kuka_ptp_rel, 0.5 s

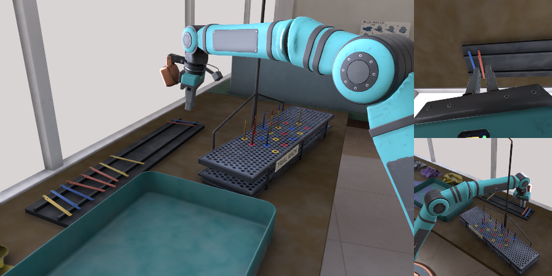R joints 7 30 65 1 74 -37, 989 -109 99, 18 0 -98, -49 87 -9, 13. Base. Camera 189 600 438, 65 -65 -39, -70 -72 2

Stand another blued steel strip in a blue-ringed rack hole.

PTP_REL {A1 0.10, A2 9.48, A3 -13.11, A4 -1.14, A5 11.24, A6 1.77}
